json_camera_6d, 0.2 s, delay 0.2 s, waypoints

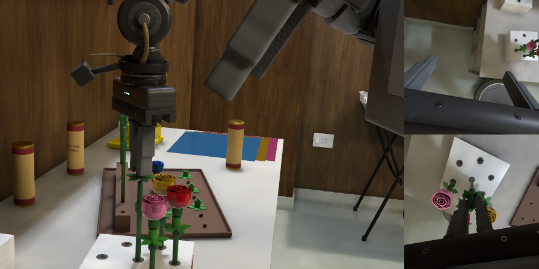R -89 44 754, -6 97 24, -54 -23 81, 13. L 31 -49 384, -53 78 33, 26 -22 94, 110. Base. Camera 451, 6 -97 -24
{"right": {"position": [-0.089, 0.044, 0.754], "rotation": [-0.839, 0.086, -0.537, -0.541, -0.232, 0.809], "gripper": 0.013}, "left": {"position": [0.031, -0.049, 0.384], "rotation": [-0.806, -0.585, 0.092, 0.265, -0.216, 0.940], "gripper": 0.110}, "base": [0.000, 0.000, 0.000]}

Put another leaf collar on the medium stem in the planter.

{"right": {"position": [-0.089, 0.055, 0.757], "rotation": [-0.839, 0.087, -0.537, -0.541, -0.233, 0.808], "gripper": 0.010}, "left": {"position": [0.032, -0.049, 0.384], "rotation": [-0.810, -0.578, 0.094, 0.263, -0.216, 0.940], "gripper": 0.110}, "base": [0.000, 0.000, 0.000]}
